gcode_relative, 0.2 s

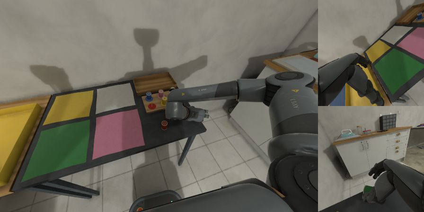R 491 -312 43, 60 -38 -71, -53 -85 0, 54, tips 17 11 123, 27 82 124, 6 82 124, -13 40 67. L 341 501 231, 0 0 -100, -100 0 0, 96, tips 17 13 122, 29 -106 123, 6 -107 125, -18 -107 121. Base. Head -12 48. Camera 127 -16 552, 65 -14 -74, -21 -98 0

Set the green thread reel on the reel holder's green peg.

T1 G91 G1 X0.0 Y-0.2 Z-5.4
